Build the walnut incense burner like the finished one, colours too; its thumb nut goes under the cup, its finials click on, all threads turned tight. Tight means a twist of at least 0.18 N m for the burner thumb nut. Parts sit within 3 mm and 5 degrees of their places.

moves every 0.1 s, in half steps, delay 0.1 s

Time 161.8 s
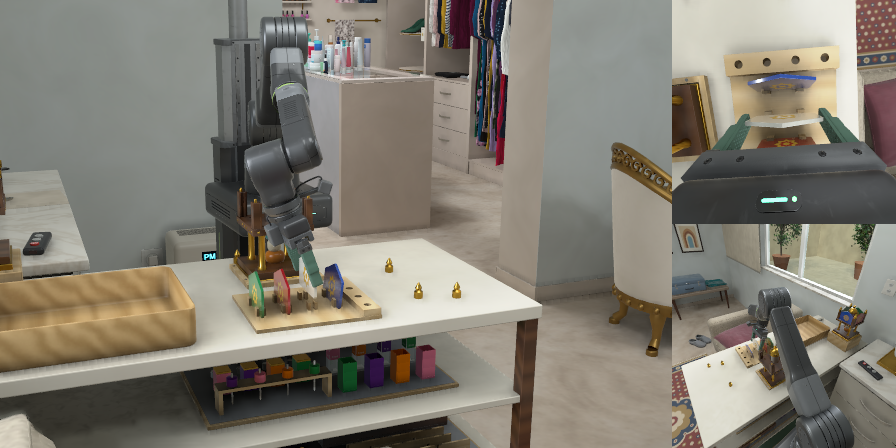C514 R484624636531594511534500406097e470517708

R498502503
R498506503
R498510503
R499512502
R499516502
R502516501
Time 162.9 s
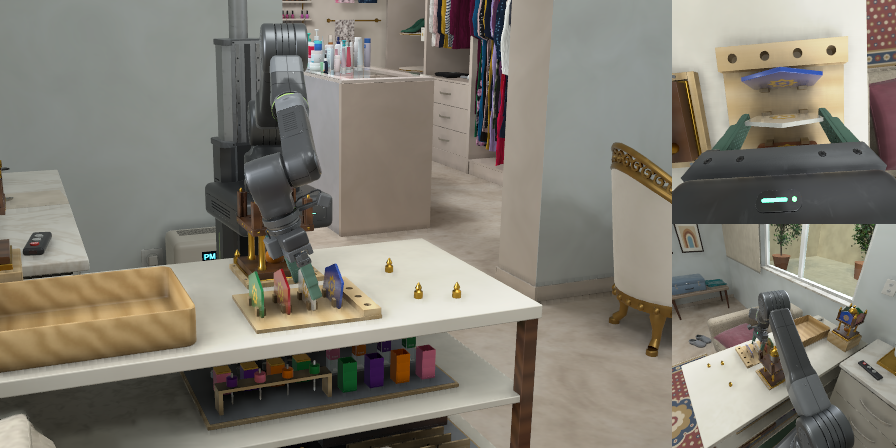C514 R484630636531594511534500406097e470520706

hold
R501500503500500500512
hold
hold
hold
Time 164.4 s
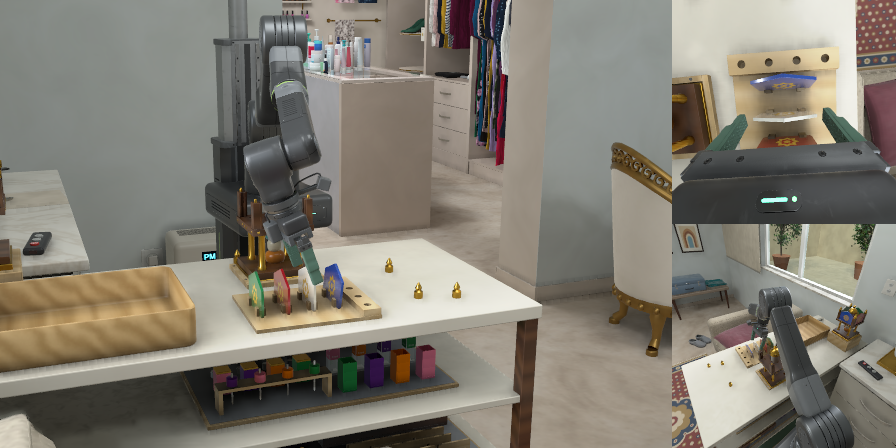C514 R484621636531594511534500406109e470516708

R501464498498542508460
R502480497498560512500
R501488498500572516460
R500492500503576515460
R498494499503576515460
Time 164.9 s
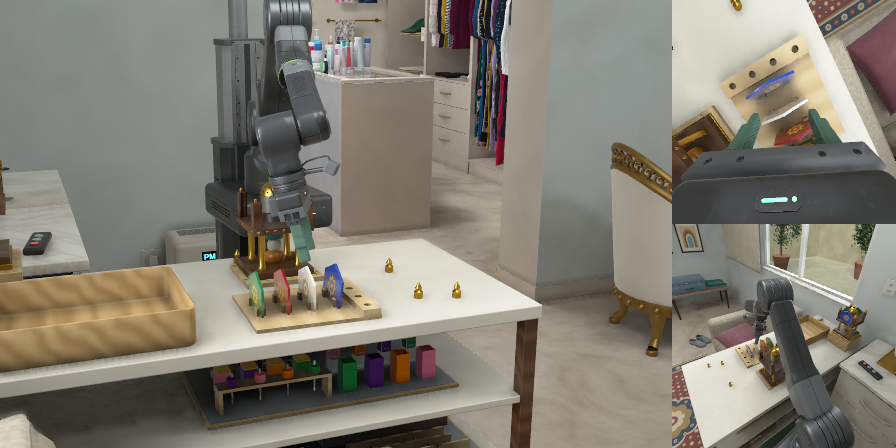C514 R484613636522597497484500401069e472506715

R497496501505576515460
R498496503508576514478
R498498503509576512500
R500502504512576511500
R500504504511568509500
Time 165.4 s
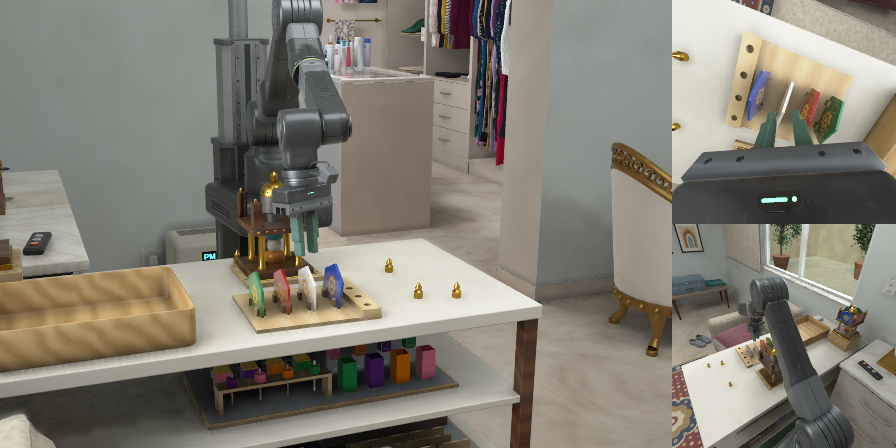C514 R483613635505600494423500436022e477504718

R501508505510554506500
R501506505505534503500
R500506504502518501500
R501502503502508501500
hold
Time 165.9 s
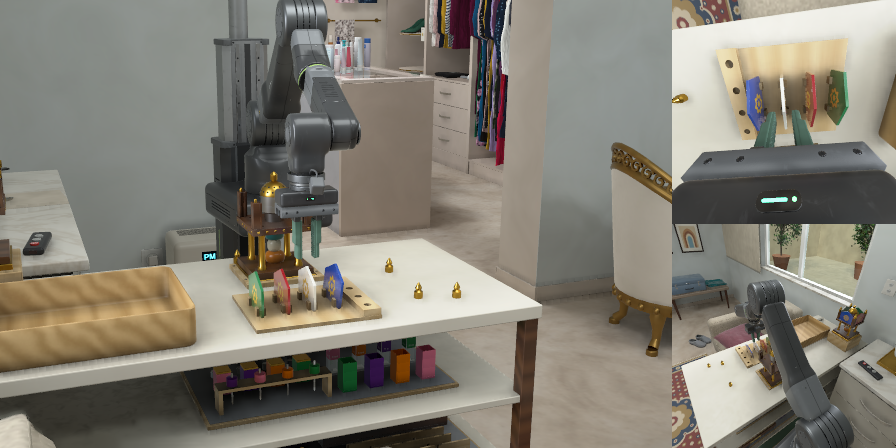C514 R483615636500600500405500468022e479507716

hold
hold
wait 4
R498514503
R498528503499498497500
R499540502
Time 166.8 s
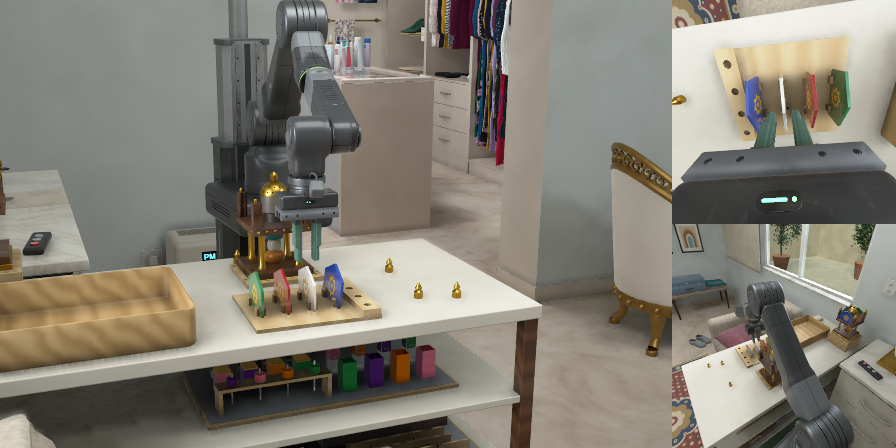C514 R483617636500600500405500468022e479508715

R499544502
R501536503
R501522503
R501508503
hold
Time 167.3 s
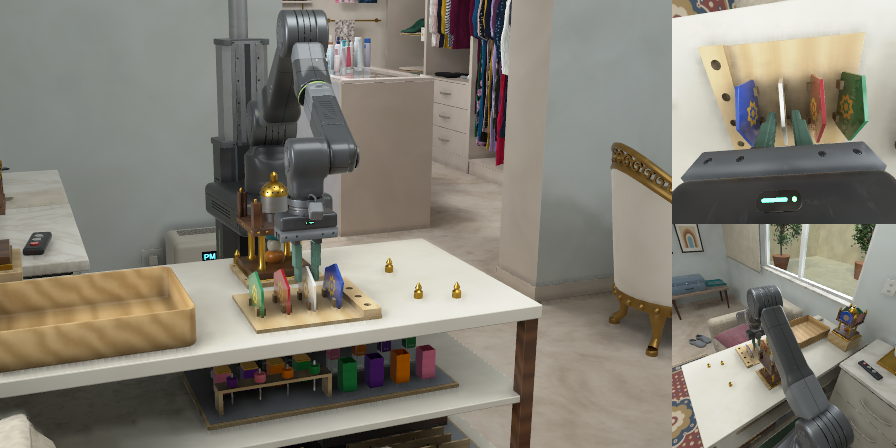C514 R483626636501600500406501467022e480513712

hold
R499498502499500502478
hold
R502498501500500500500
hold
hold
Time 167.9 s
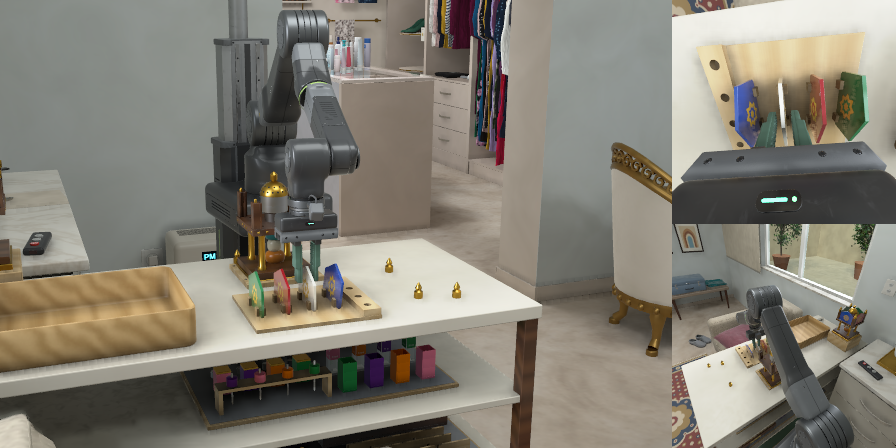C514 R483626636500600500406500467009e480513712

hold
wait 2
R499482502
R498460503
R499434506500504500500
R497416514500512500500
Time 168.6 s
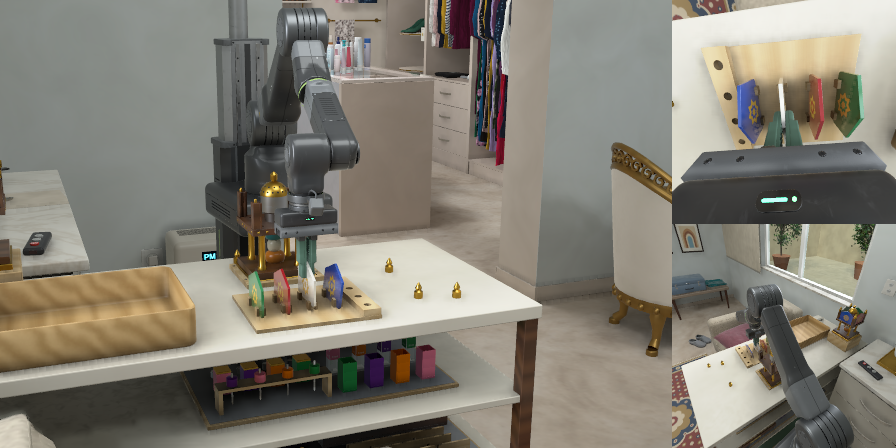C514 R483622636500600500406500467004e479511713

R492400530500530500500
R485392547500548500500
R480398560500562500500
R478414568500572500500
R478432570501576498500
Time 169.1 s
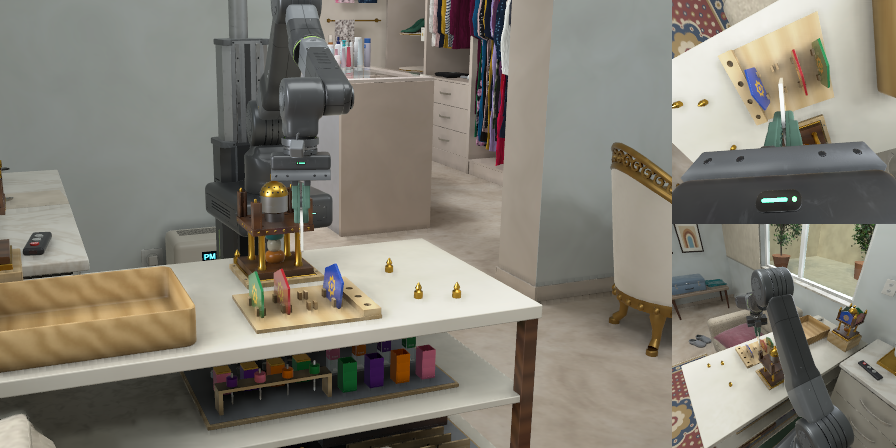C514 R480597645500600499400500501004e475494728

R477444572501576498500
R477454572502576501500
R477460570502576501500
R478470568500574500500
R479480566500570500500
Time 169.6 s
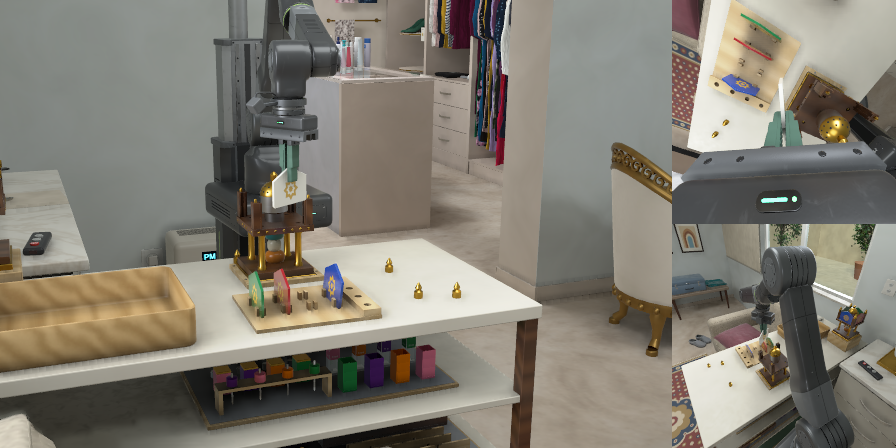C514 R474582664500600499426500567004e470479746

R483492555500556500500
R487502539500540500500
R493506521501524498500
R497508510501510498500
R500504504
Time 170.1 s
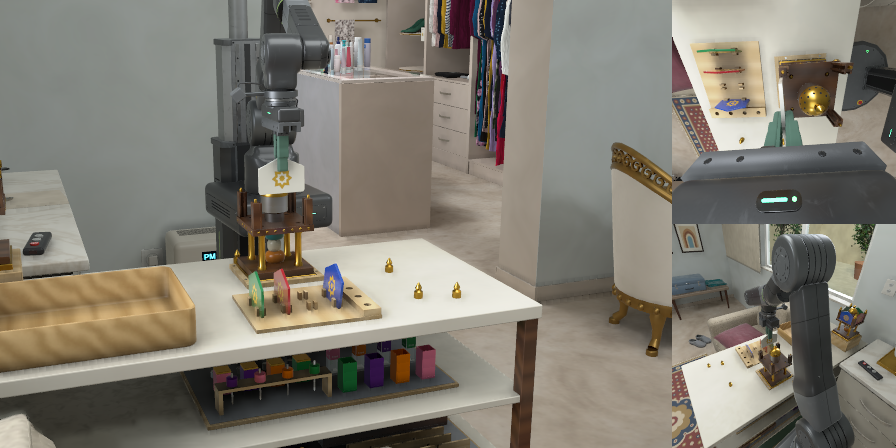C514 R470581677500600499463501593004e467474756

hold
R501498503
hold
R499500502
R501506503499500502500
R501512503501502503500
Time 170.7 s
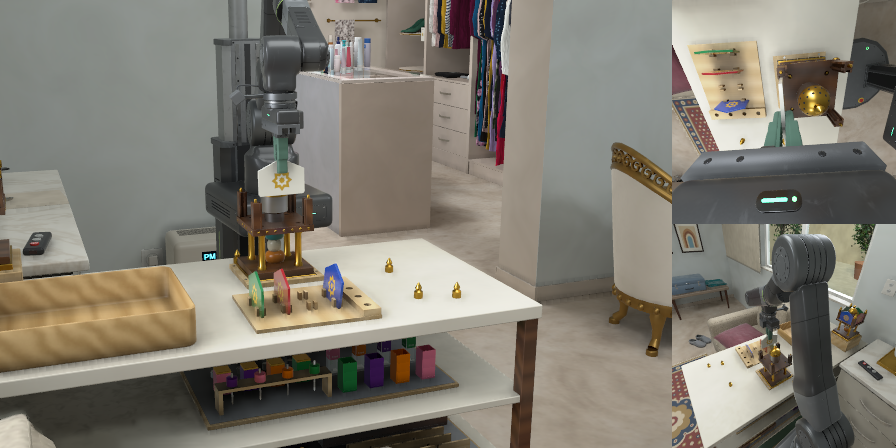C514 R469582677500600499464501593004e467474756

R501514503
R499514502500500500500
R499510502
R501506503
R501502503
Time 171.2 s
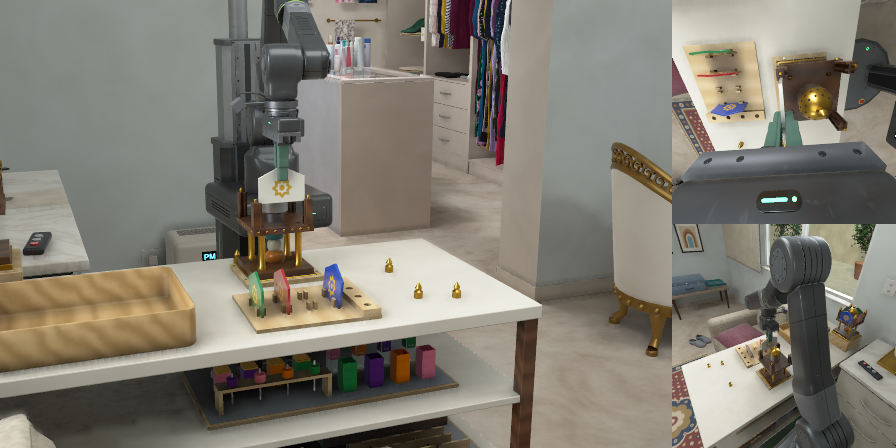C514 R470586677500600500465500594004e468475754

hold
R499498502
hold
R499502502
R501518503
R501534503
R501544503
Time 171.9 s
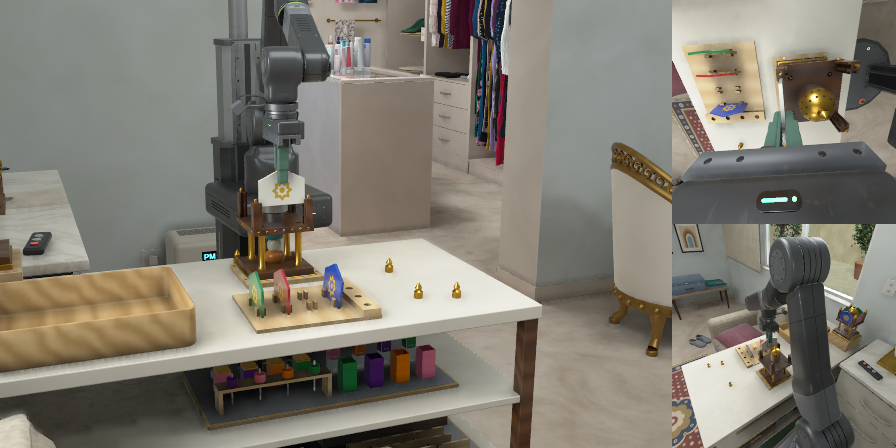C514 R470588677500600500465500594004e468475753

R499546502
R499536502
R499522502
R500508504
R501502503
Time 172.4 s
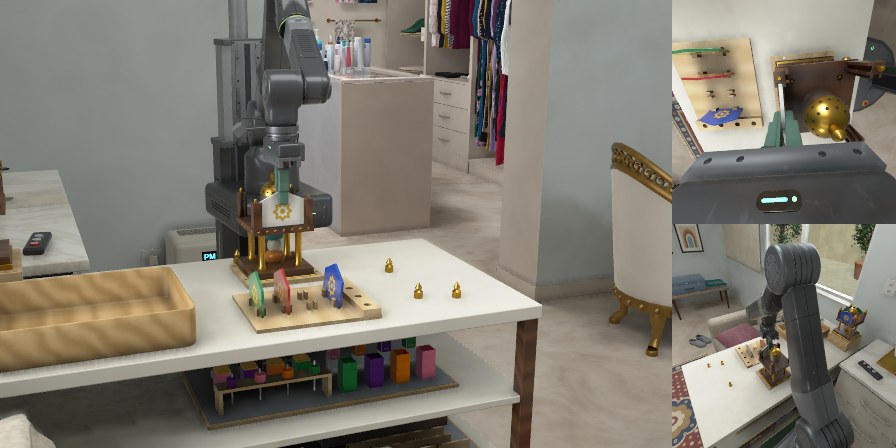C514 R470598677500600500465500594004e470479747

hold
hold
R501502503500500500512
hold
hold
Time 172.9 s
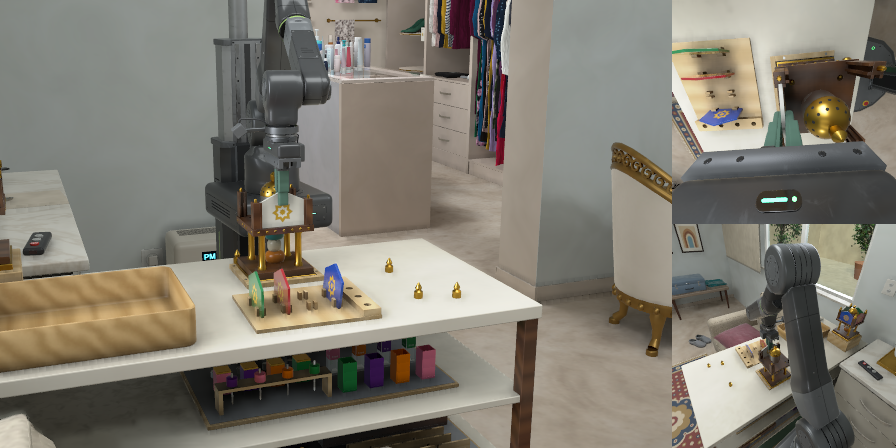C514 R470598677500600500465500594004e470479747

hold
hold
hold
R499478502
R499458502500500500518
R502440501500496500500
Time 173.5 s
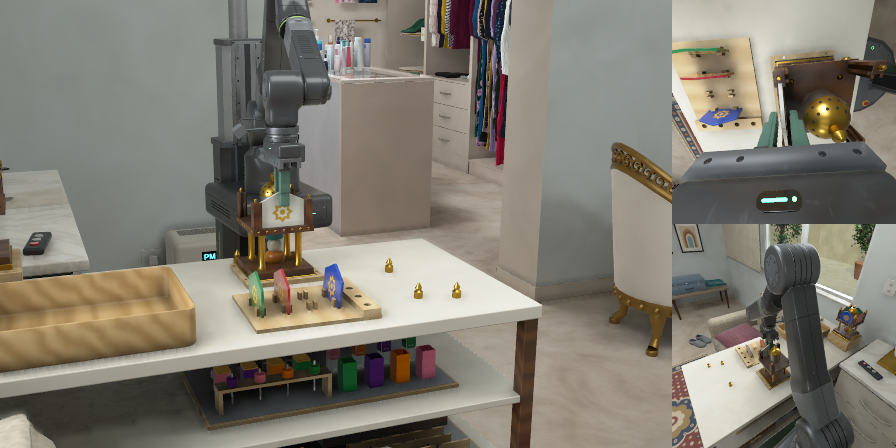C514 R470597677500600500465500594016e469478748

R506434494500490500500
R520454472500466500500
R535484451500440500500
R544516440500426500500
R545536438500424500500
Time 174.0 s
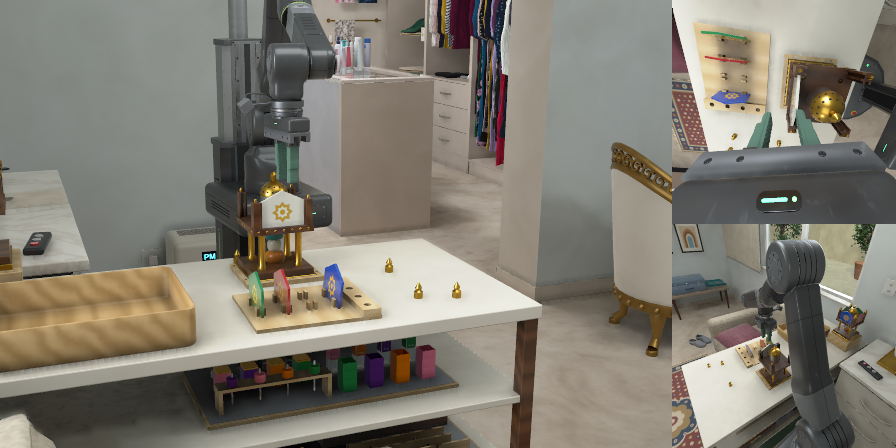C514 R474585671500600500442500582034e470477749

R543548437500424500500
R542552439500424500500
R544558440500424500500
R543562441498424499500
R539562444498430499500
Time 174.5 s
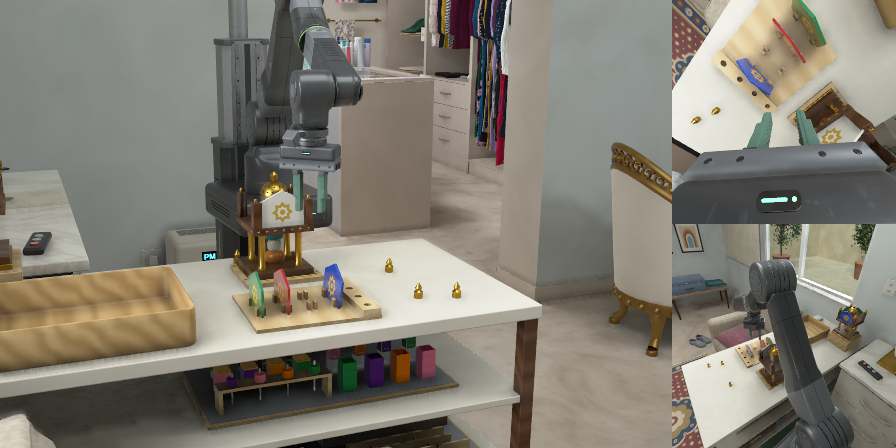C514 R486598653499600501403499523034e478491732

R536558449498438499500
R528548463500452500500
R518534476500466500500
R510520487498482499500
R505512496498492499500
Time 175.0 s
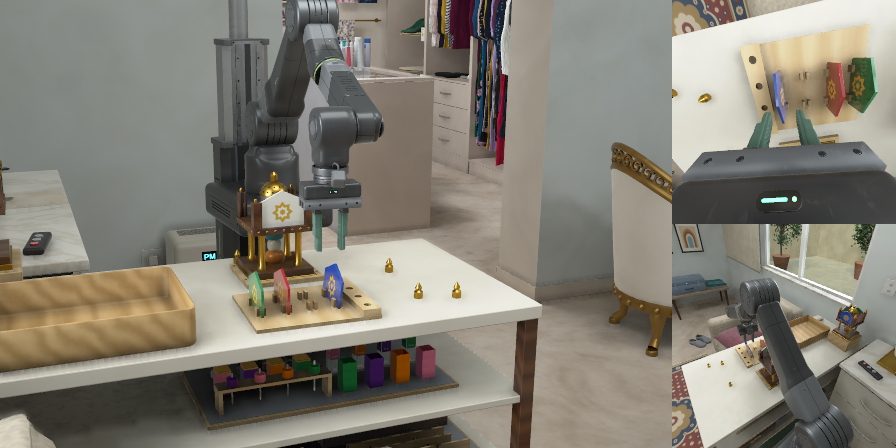C514 R495613641500600501404500471034e485505719

hold
R500500500
hold
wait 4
R498512503
R500528504
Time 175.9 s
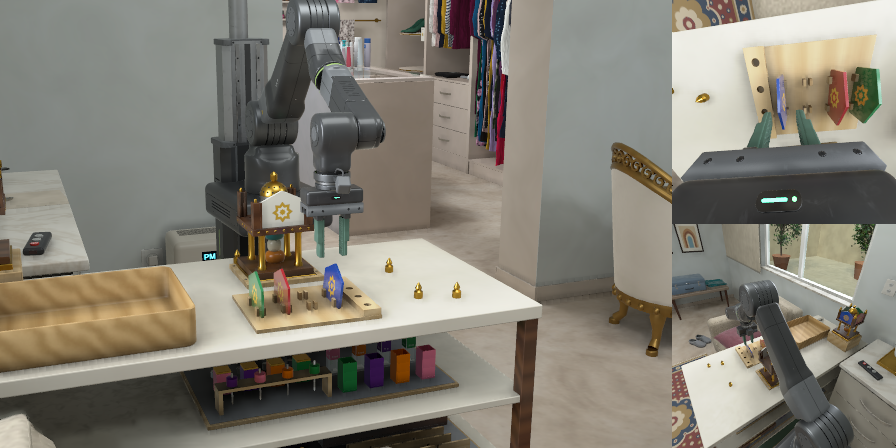C514 R495615640500600500405500468034e485507718

R501542503
R499546502
R499536502
R499522502
R501510503
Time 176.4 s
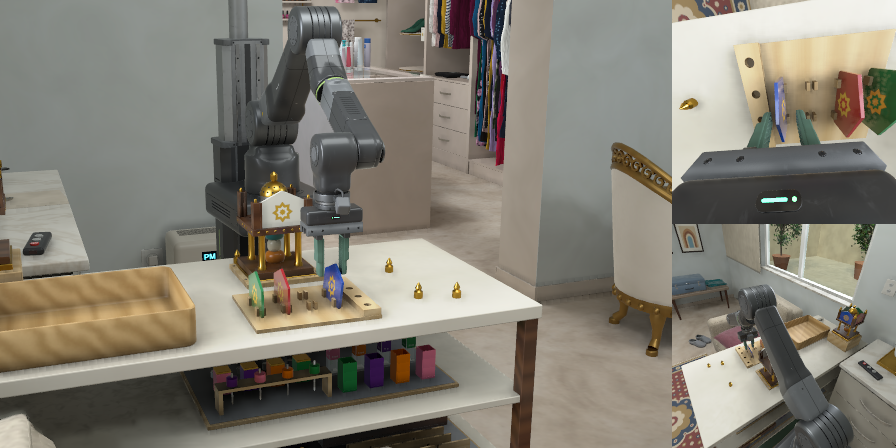C514 R495625640500600500405500468034e486512715

hold
hold
R499498502500498500466
hold
hold
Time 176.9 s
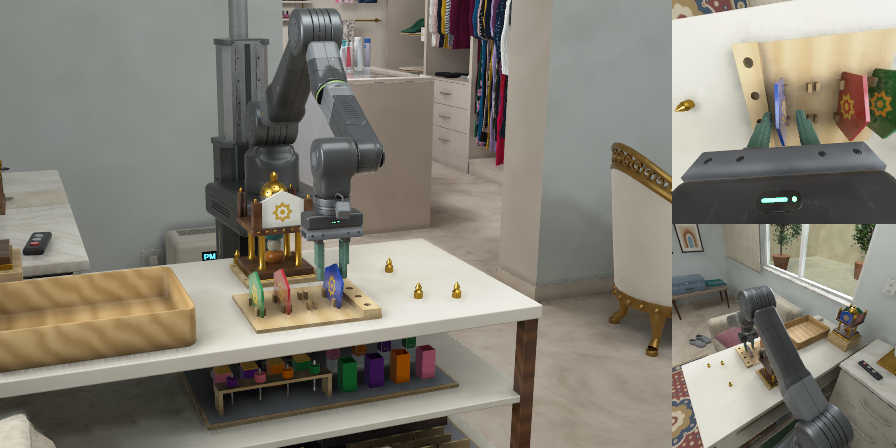C514 R495626640500600500405500468034e486512715

hold
hold
hold
hold
hold
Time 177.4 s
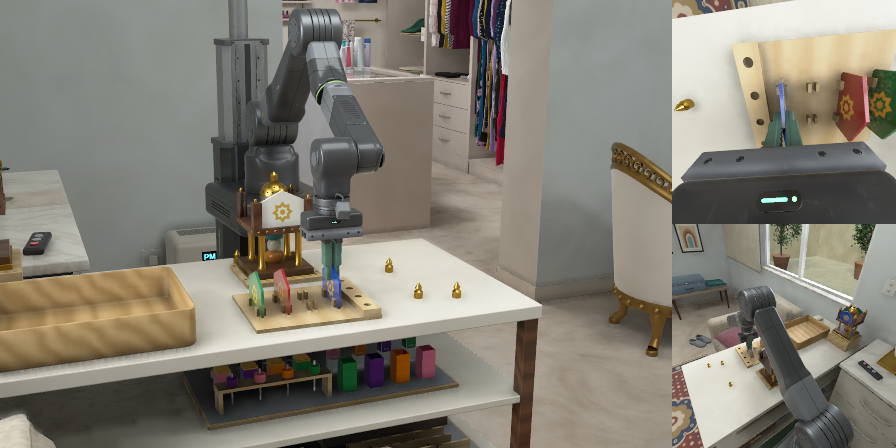C514 R495626640500600500405500467004e486513714

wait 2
R501478503
R501456503
R500428504
R498408508
R495388518
R490378529
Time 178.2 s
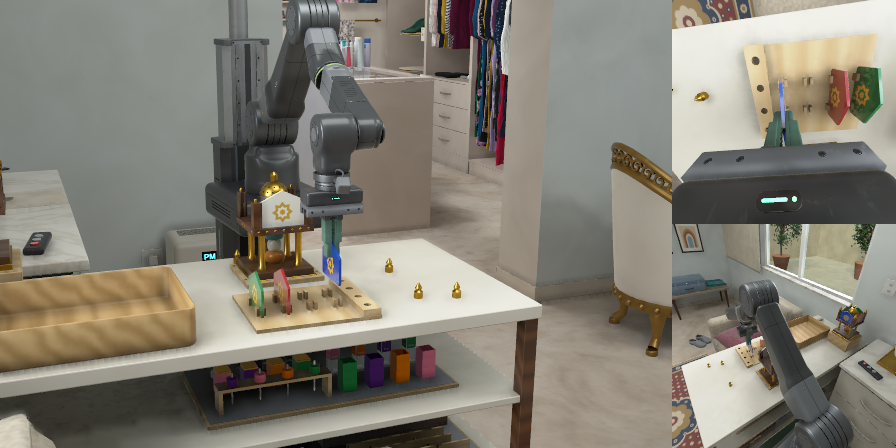C514 R495612641500600500405500467004e485505720

R486380549
R480390567
R474408586500498500500
R468428604
R464454615502498501500
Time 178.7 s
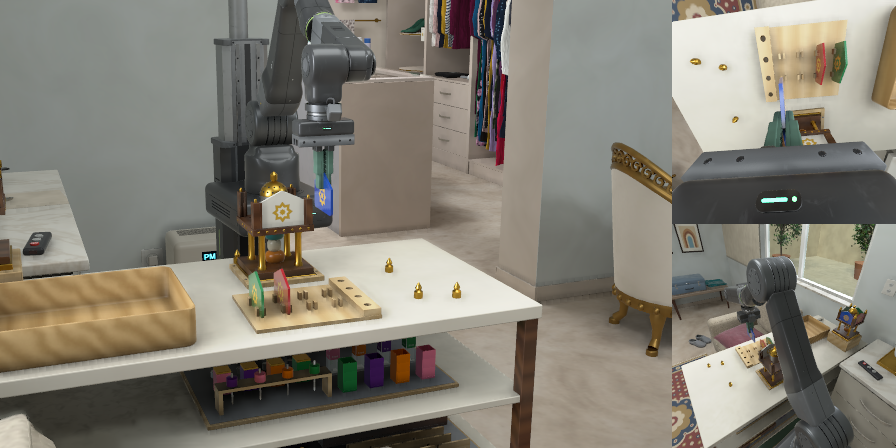C514 R490582655500600499406500467004e478485739

R463476622502498501500
R464500620
R466514612502498501500
R474520586
R482520559500498500500
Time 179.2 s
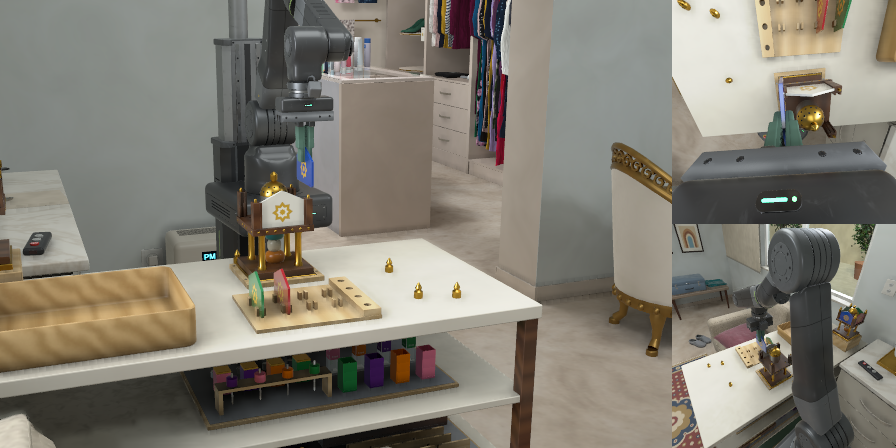C514 R481578687500600500406500465004e469470765

R490516534
R495512518
hold
hold
hold
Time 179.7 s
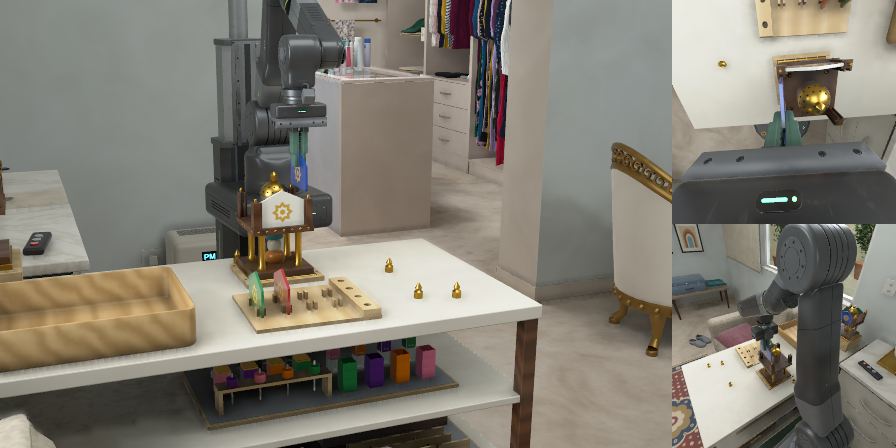C514 R478582695500600500407500464004e468469770

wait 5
R500506500
R500514500
R500516500
R501514503
R501510503
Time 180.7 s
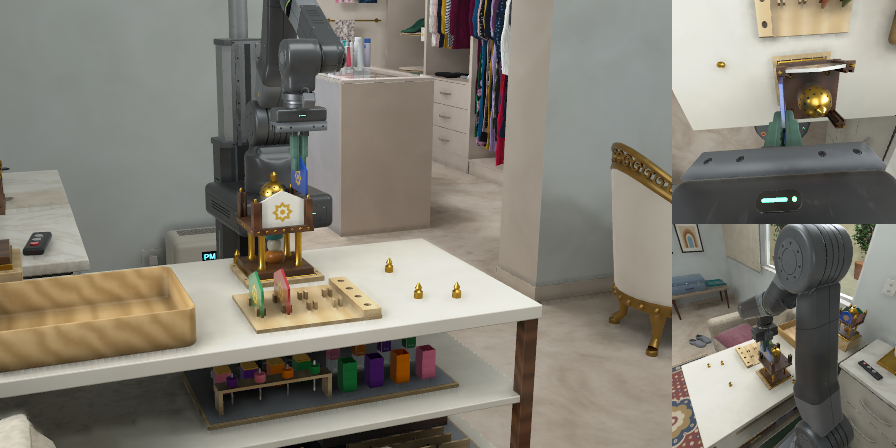C514 R478584695500600500407500464004e468469768

R499508502
hold
hold
hold
R501518503
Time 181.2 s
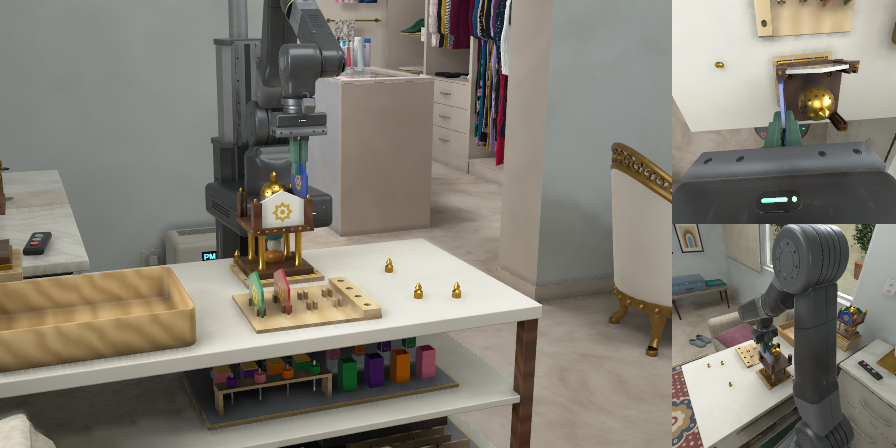C514 R478586695500600500407500464004e469470767

R501538503
R500546500
R500546500
R499536502
R499522502
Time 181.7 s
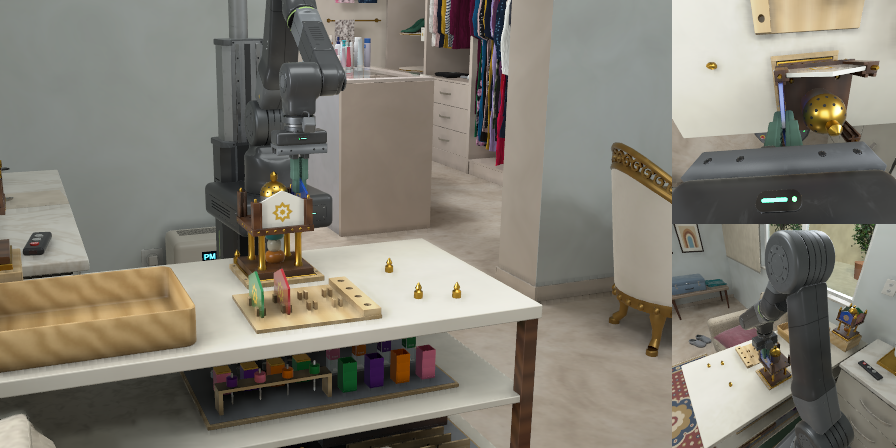C514 R478597695500600500407500464004e471472761

R499510502
hold
hold
R499502502500500500512
hold
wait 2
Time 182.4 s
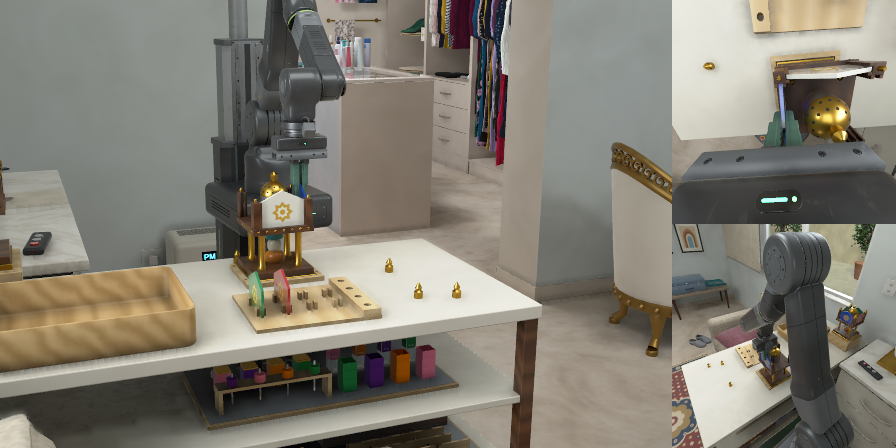C514 R478598695500600500407500464004e472473759

hold
R501498503
hold
hold
hold
hold
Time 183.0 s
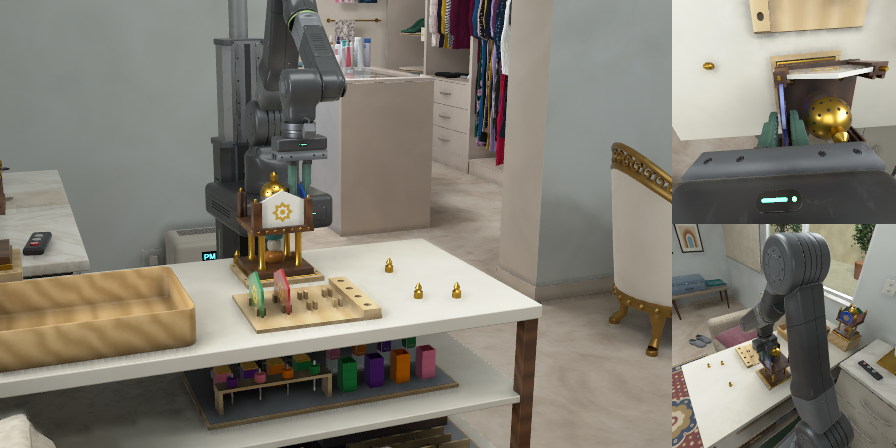C514 R478599695500600500407500464016e472473759

R499476502
R498452499500500500506
R497424485
R497414461
R492452422500502500500
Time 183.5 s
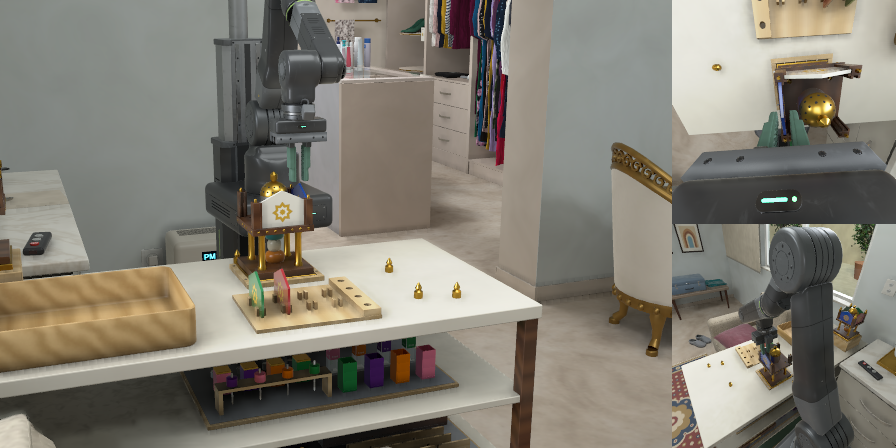C514 R478587692500600500407500464016e470471764

R487504385
R486544370503502499500
R487560373
R486568379500502500500
R487574385497502501500
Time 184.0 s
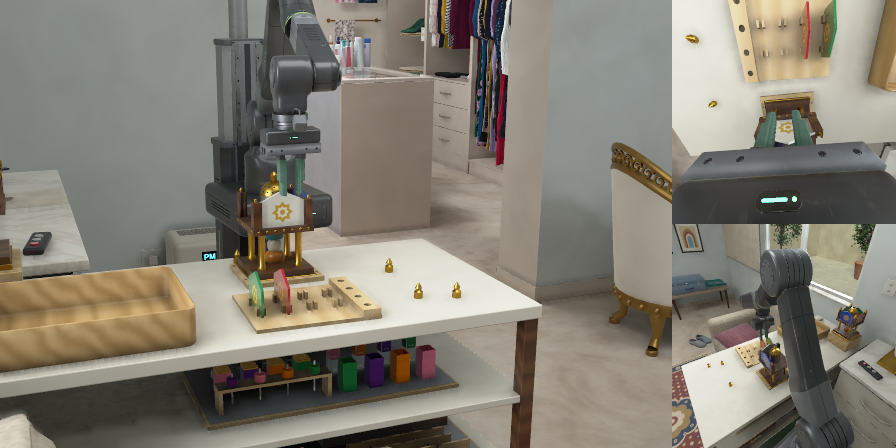C514 R475592661500600501406501466022e472482742

R488578392497502501500
R490576400
R492564422498502499500
R494548446
R496530470
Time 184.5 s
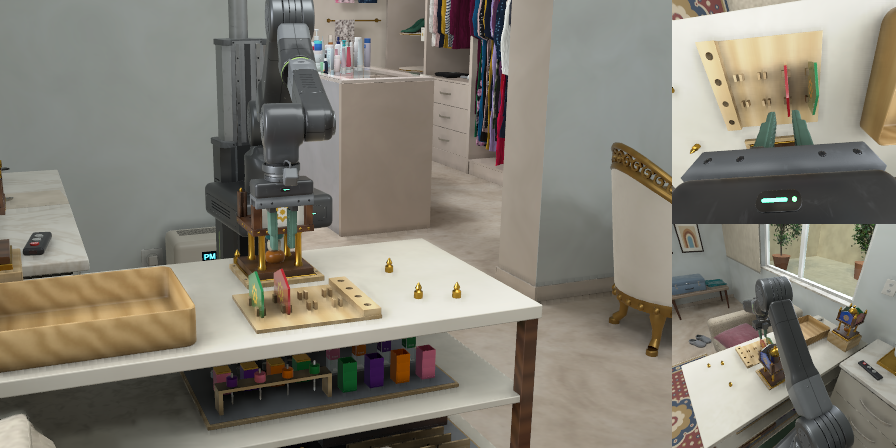C514 R472611635500600501405501468022e473505717

R500518488
R501506498
R500500500
hold
hold
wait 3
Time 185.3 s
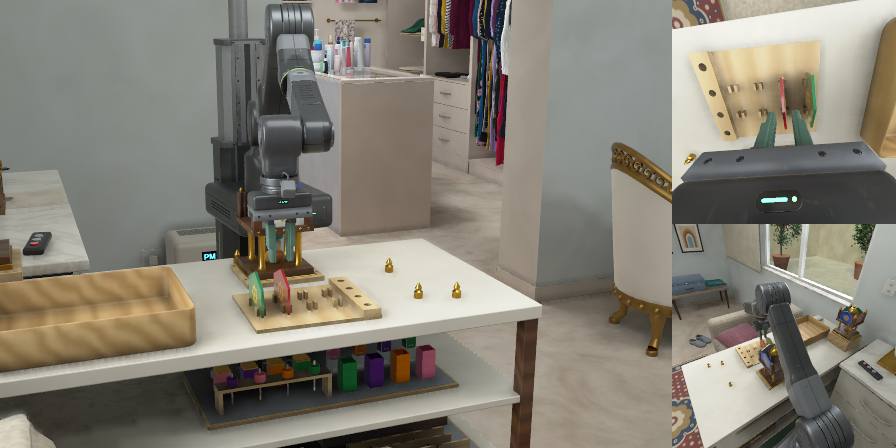C514 R471615632500600501405501468022e473510712

hold
hold
R502498504
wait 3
R501512503
R501528503499500502500
R501540503
